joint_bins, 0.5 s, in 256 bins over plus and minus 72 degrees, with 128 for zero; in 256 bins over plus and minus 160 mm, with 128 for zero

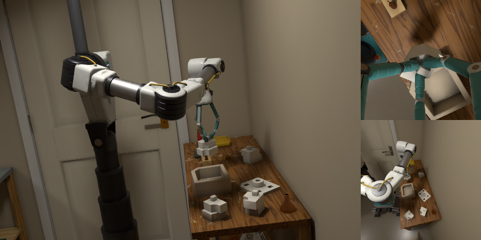R joints 71 23 -74 101 -106 101 -57, 440 22 163, 1 1 -100, 65 -76 0, 9, tips 0 -9 197, 10 4 198, -11 5 198. Torso joints 456. Base. Camera 615 -1560 633, -17 96 -23, 98 14 -12

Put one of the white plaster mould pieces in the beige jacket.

129 147 123 142 131 121 56 0 128 128 128 127 130 128 130 129 127 128 128 128 128
